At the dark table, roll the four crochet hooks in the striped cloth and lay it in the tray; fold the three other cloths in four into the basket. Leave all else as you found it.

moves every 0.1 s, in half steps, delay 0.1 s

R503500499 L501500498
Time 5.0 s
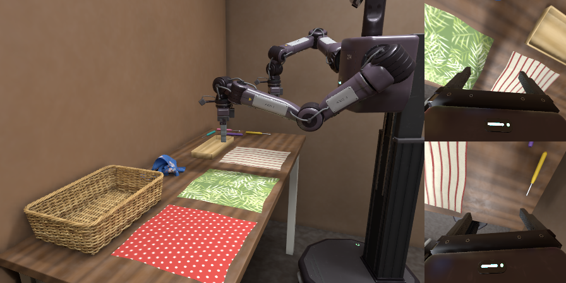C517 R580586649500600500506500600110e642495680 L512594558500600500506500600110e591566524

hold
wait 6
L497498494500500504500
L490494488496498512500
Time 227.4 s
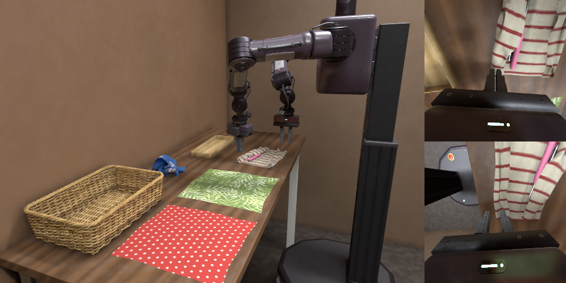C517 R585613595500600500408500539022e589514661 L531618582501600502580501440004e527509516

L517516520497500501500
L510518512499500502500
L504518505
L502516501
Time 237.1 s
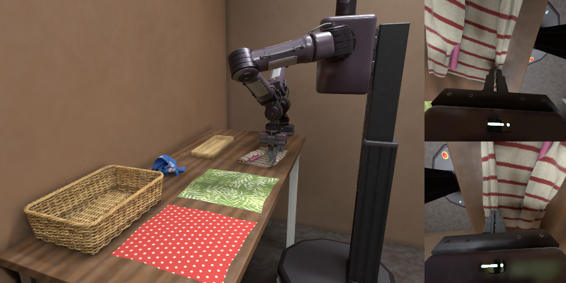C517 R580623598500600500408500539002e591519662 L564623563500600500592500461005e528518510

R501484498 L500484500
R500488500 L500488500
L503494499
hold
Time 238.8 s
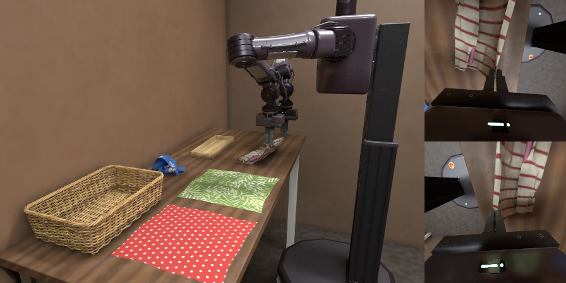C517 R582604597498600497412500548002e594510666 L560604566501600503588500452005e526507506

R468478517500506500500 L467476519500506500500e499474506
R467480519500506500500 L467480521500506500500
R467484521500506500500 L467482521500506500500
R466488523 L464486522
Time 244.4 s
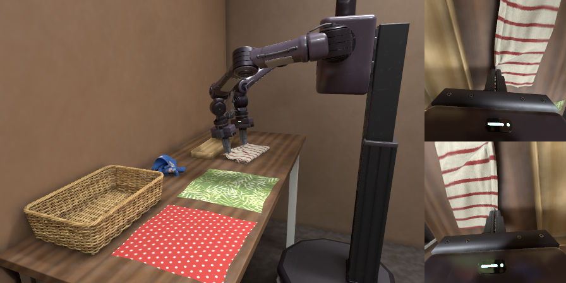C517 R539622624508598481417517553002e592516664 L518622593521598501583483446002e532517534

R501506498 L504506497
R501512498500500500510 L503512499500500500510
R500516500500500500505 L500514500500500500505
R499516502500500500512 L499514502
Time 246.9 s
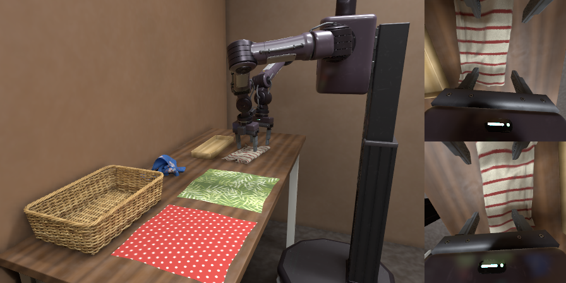C517 R556616605492599489419500558074e597515669 L539616583508599511581500441074e527512510

R501528498 L502530501
R500534500 L500536500
R502532501 L501532498e503514508
R503526499 L503526499e502508505
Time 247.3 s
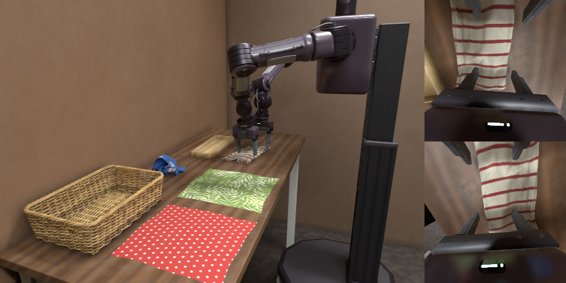C517 R556621605492599489419500558074e597518668 L539621583508599511581500441074e527515512

R501520498 L503520499e502508505
R501518498 L501518498e502508505
R501514498 L500514500
R503510499 L503510499
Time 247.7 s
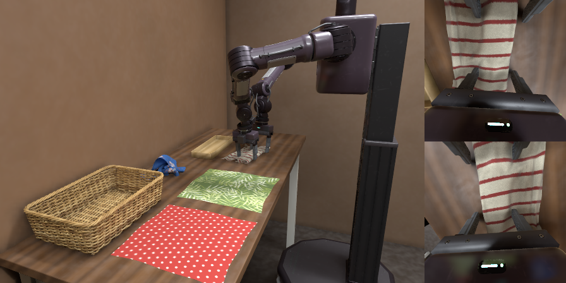C517 R556626605492599489419500558074e597520667 L539626583508599511581500441074e528517513

L503504499
hold
hold
R500502500
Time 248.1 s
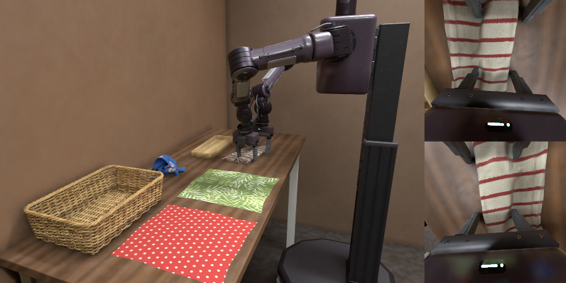C517 R556627605492599489419500558074e597521667 L539627583508599511581500441074e528517513

hold
hold
hold
hold
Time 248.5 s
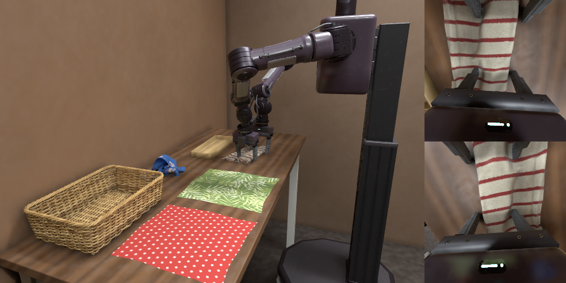C517 R556627605492599489419500558074e597521667 L539627583508599511581500441074e528517513

hold
R503502499500500500495 L501502498500500500495
hold
hold
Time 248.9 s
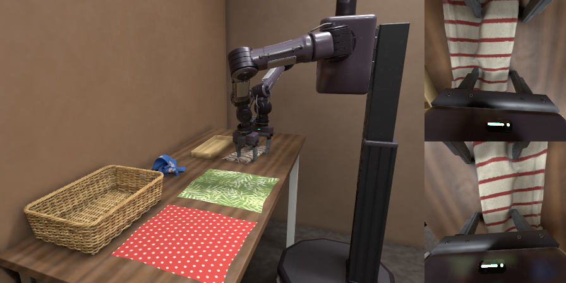C517 R556627605492599489419500558074e597521667 L539627583508599511581500441074e528517513

R500502500
R500502500500500500495
hold
R503502499500500500495 L502502501500500500495
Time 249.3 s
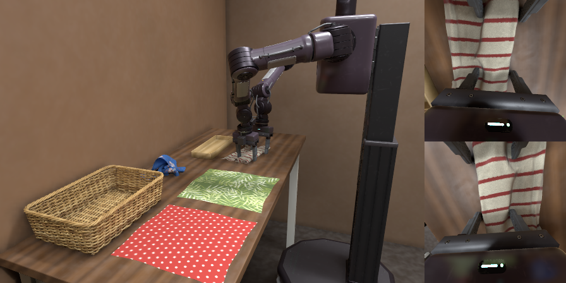C517 R556627605492599489419500558066e597521667 L539627582508599511581500441069e528517513

hold
R503502499500500500497 L503502499500500500494
hold
hold
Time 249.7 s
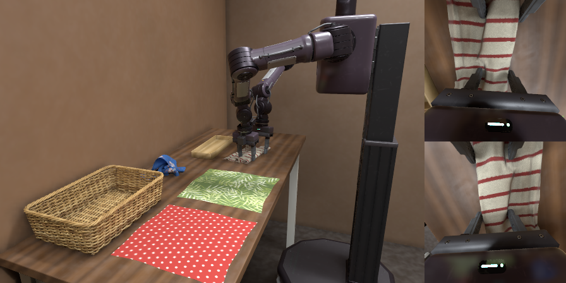C517 R556627605491599489419500558058e597521667 L539627583508599511581500441058e528517513

hold
hold
hold
hold
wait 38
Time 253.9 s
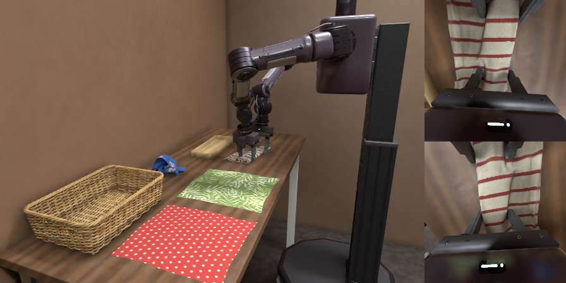C517 R556627605491599489419500558058e597521667 L539627583508599511581500441058e528517513

hold
hold
hold
R501502498500500500495 L501502498500500500495
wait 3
R500502500500500500496 L502502501500500500495
hold
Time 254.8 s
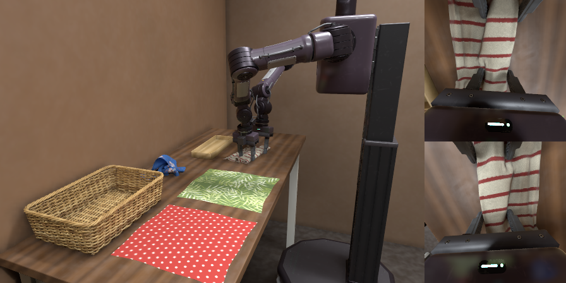C517 R556627605491599489419500558049e596521667 L539627582508599511581500441049e528517513

hold
R503502499500500500495 L501502498501500498495
hold
R503502499500500500497 L503502499500500500497
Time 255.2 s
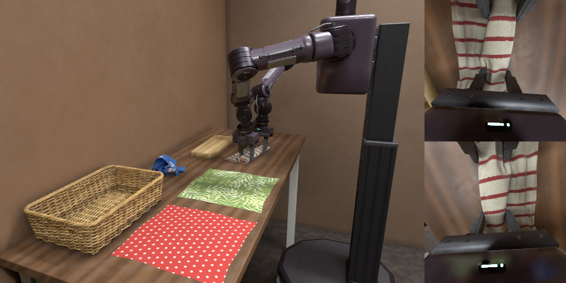C517 R556627605491599489419500558044e596521666 L539627583508599511581500441044e528517513

hold
hold
hold
R500502500500500500495 L501502498500500500495
hold
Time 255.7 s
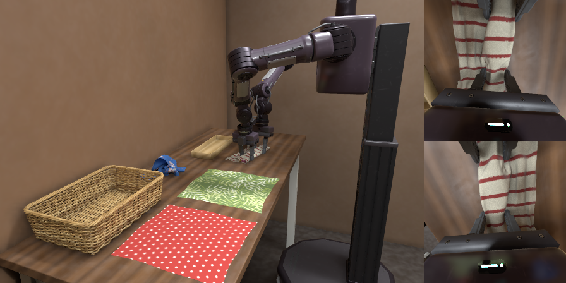C517 R556627605491599489419500558041e597521667 L539627583508599511581500441041e528517513

hold
hold
hold
hold
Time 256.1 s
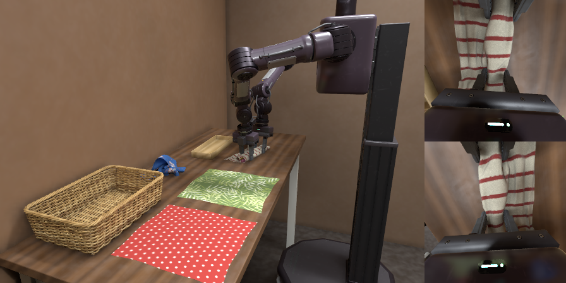C517 R556627605492599489419500558036e596521667 L539627582508599511581500441036e528517513

hold
hold
hold
hold
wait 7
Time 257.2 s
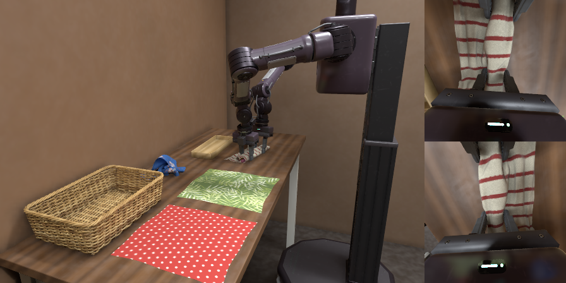C517 R556627605491599489419500558036e596521666 L539627582508599511581500441036e528517513

hold
hold
hold
hold
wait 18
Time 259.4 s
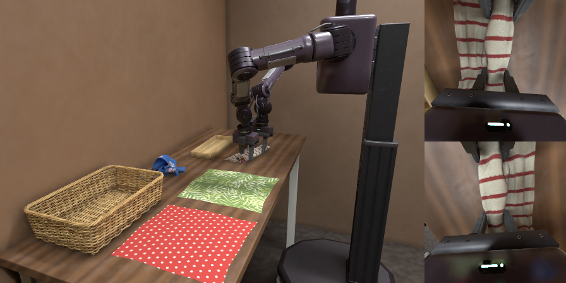C517 R556627605491599489419500558036e596521666 L539627582508599511581500441036e528517513

hold
hold
hold
hold
hold
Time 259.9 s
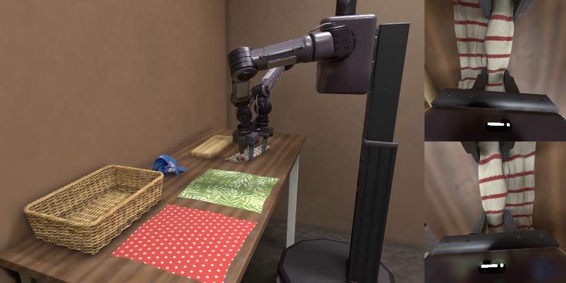C517 R556627605491599489419500558036e596521666 L539627582508599511581500441036e528517513

hold
hold
hold
hold
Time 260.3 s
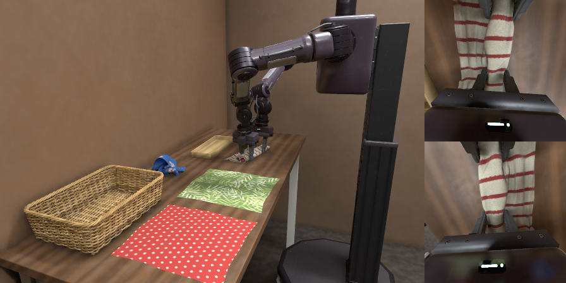C517 R556627605491599489419500558036e596521666 L539627582508599511581500441036e528517513

hold
hold
R503502499500500500495 L502502501500500500495
hold
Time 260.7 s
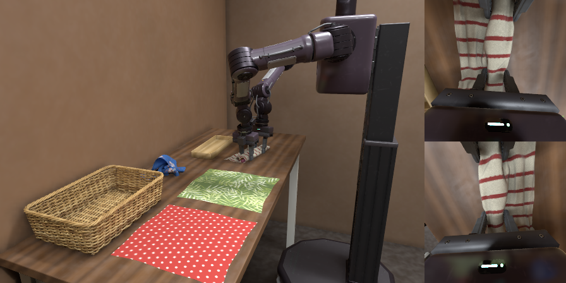C517 R556627605491599489419500558036e596521666 L539627582508599511581500441036e528517513

hold
L501502498500500500495
R501502498500500500497
Re495494497
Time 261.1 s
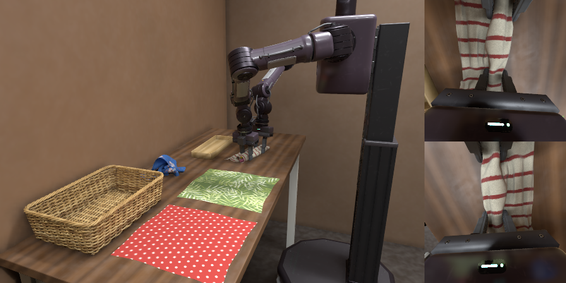C517 R556627605491599489419500558028e597521667 L539627583508599511581500441029e528517513

hold
hold
R503502499500500500495 L503502499500500500495
hold
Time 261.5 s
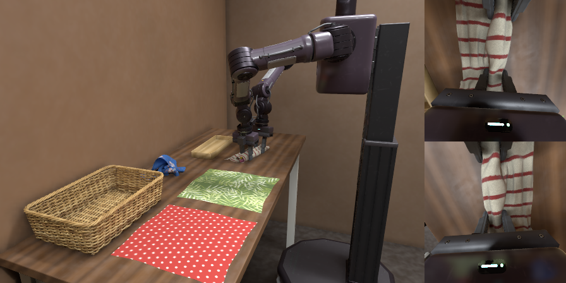C517 R556627605492599489419500558024e596520666 L539627583508599511581500441024e528517513

R503502499500500500495 L503502499500500500495
hold
R500502500500500500495 L502502501500500500495
L500502500500500500495
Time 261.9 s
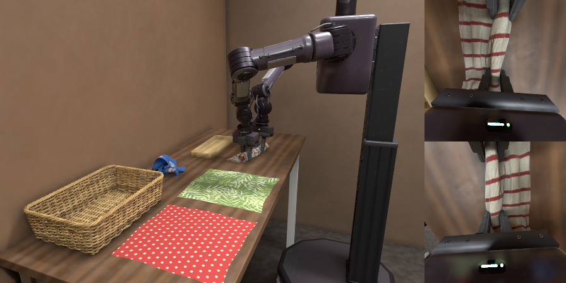C517 R556627605491599489419499558018e596520666 L539627582508599511581500441019e528517513

hold
hold
R501502498500500500495 L502502501500498500495
hold
R504504497498500499504 L501504498500500500504
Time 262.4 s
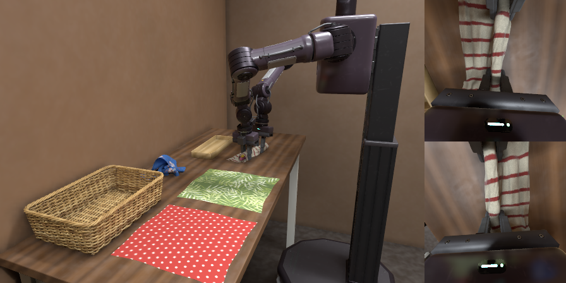C517 R555627605491599489419499559018e596520666 L539627583508599511581500441018e528517513

hold
hold
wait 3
R504500497 L501500498
R504498497 L501496498
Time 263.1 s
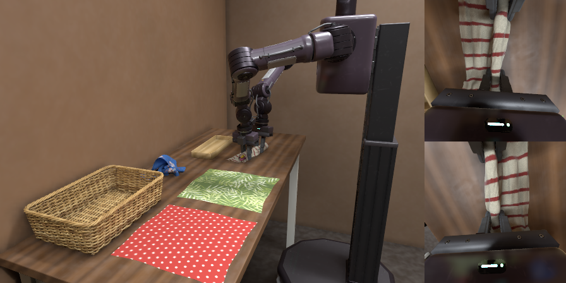C517 R555627605491599489419500559018e596520667 L539627583509599511581500441017e528517513

R503492499 L500492500
R502488501 L502488501
R502486501 L503486499
R501486498 L501488498
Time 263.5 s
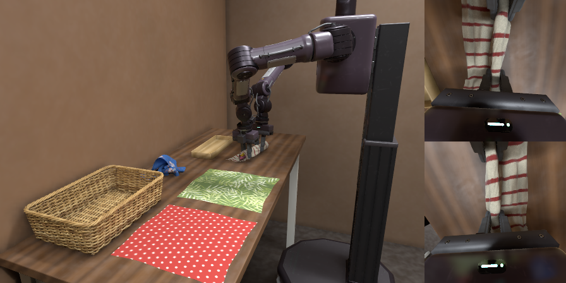C517 R556625605492599488419500558017e596519667 L539625583509599511581500441017e528516512

R500486500 L501488498
R500488500 L501488498
R503490499 L502490501
R503494499 L502492501
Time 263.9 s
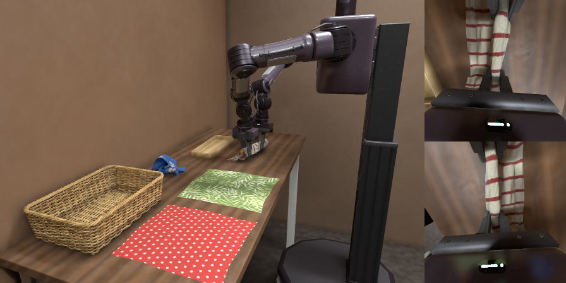C517 R556622605492599488419500558017e597518668 L539622582509599511581500441017e527515511

hold
R501500498
R501500498
hold
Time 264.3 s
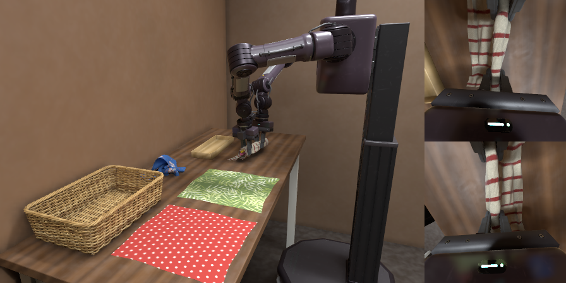C517 R556621605492599488419500558017e597517668 L539621583509599511581500441017e527514511

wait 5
R498494499500500500500 L501496498500498500500
R496488500500498500500 L500488500500496500500
R492478503500496500500 L500478500500492500500
R491468504500492500500 L498470499500490500500
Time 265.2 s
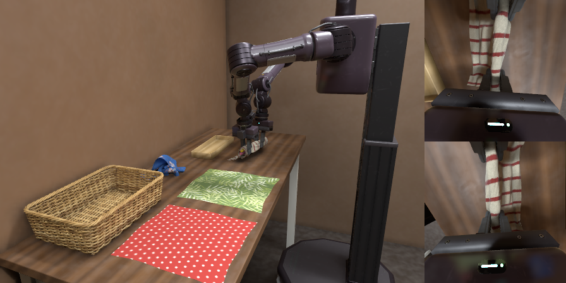C517 R555620605492599488418500558017e597517668 L538619583508599511581500442017e527514511

R488466505500490500500 L496468500499490502500
R487470507500490500500 L496470500499490502500e498482495
R485476508500490500500 L497474501500490500500e498482495
R483480507502488501500 L495480502500488500500
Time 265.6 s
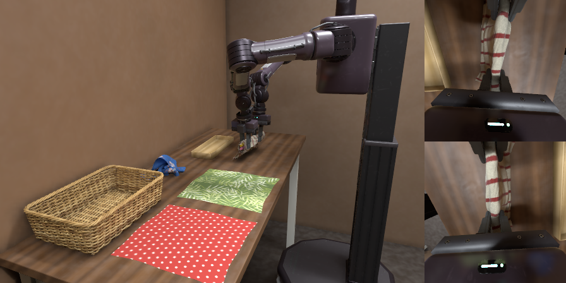C517 R552612606493599488414500552017e597512669 L537612583507599512586500448017e527510509

R483482507502488501500 L495482502500488500500
R483482507500488500500 L495482502500488500500
R484482505500488500500 L496484500500488500500
R486484506500490500500 L497486501500488500500
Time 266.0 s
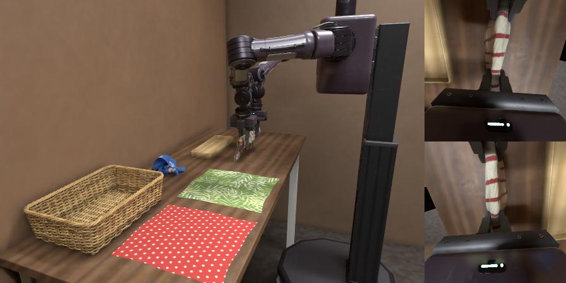C517 R548608608494599488410500543017e596509668 L536608583506599512590500456017e526508508

R490490506500492500500e496484498 L497488501500492500500
R494494503500494500500 L497494501500496500500
R497496501 L500498500500498500500
hold
